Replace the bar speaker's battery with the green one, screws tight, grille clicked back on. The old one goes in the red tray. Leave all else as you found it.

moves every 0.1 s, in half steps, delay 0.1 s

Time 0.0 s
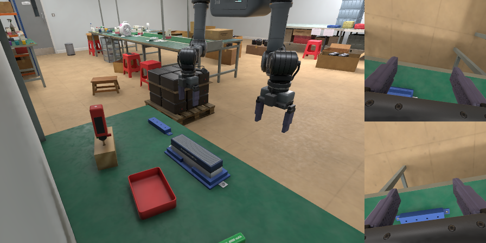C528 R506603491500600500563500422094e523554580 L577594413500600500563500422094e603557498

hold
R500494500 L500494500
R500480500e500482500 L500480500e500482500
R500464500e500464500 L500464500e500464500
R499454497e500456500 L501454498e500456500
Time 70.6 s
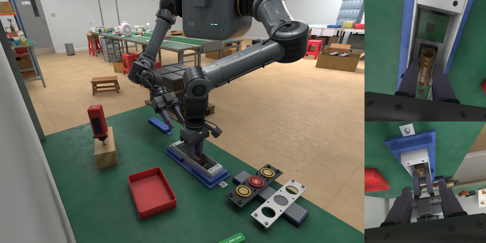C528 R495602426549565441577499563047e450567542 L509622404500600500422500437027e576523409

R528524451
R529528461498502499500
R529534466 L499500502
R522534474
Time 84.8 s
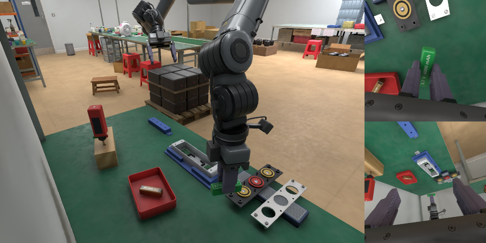C528 R479553487521576438595499532094e453527598 L525593340501600500519500402021e552478396

L476536596502546501500
L476536596502546501500
L477536594502544501500
L479534594500546500500
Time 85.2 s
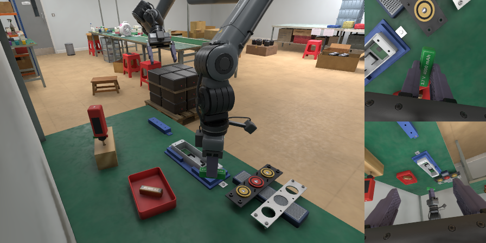C528 R479553487521576438595499532094e453527598 L519602364500600500478500402021e558477396

L476530596500546500500
L478526596500546500500
L478520596502546501500
L476514596502544501500
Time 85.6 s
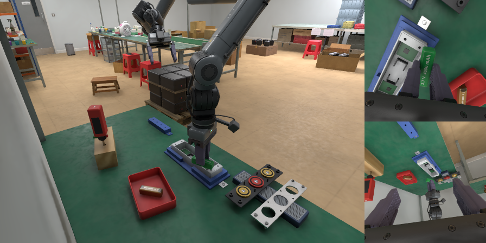C528 R479553487521576438595499532094e453527598 L515608383500600500449500414021e557479396

L477510581500538500500
L484508562500528500500
L494504534500516500500
L500500511
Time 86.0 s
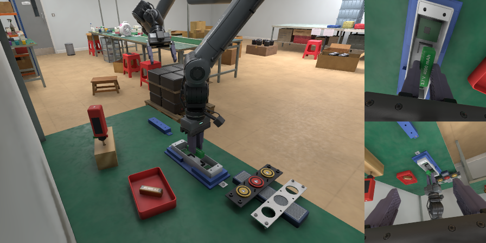C528 R479553488521576438595499531094e453527598 L510612403500600500424500435021e553481397

L500498500
hold
hold
hold
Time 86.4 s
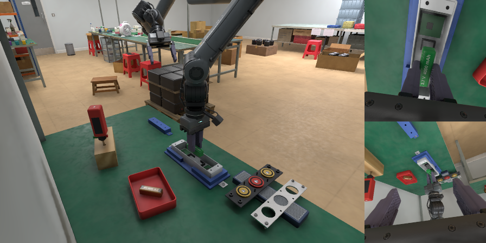C528 R479553487521576438595499532094e453527598 L510612405500600500422500437021e553481397

L500520500
L500540500
L499540502
L500532500500502500500
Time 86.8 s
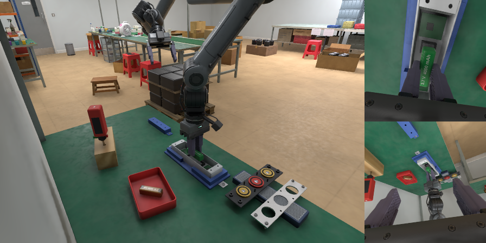C528 R479553488521576438595499531094e453527598 L510617405500600500422500437021e551484398

L501526498
L500524500500500500500
L499532502
L499534502
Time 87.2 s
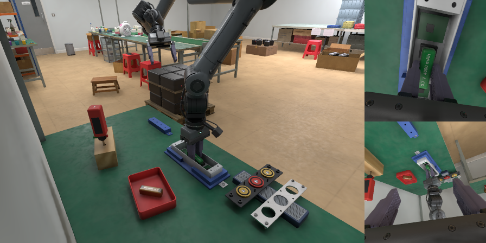C528 R479553487521576438595499532094e453527598 L510621404499600501422500438022e549487400

hold
hold
L501508504
L501496504
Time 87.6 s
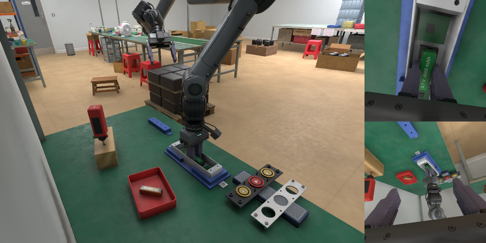C528 R479553487521576438595499531094e453527598 L509624404501600499422500438021e547490401

L501486504
L500480500
L500484500
hold
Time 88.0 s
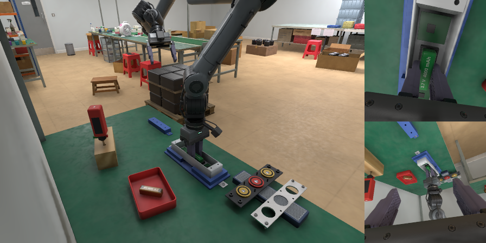C528 R479553487521576438595499532094e453527598 L510621405500600500422500438021e549488400

hold
hold
L498504499
L498510499
L500512500
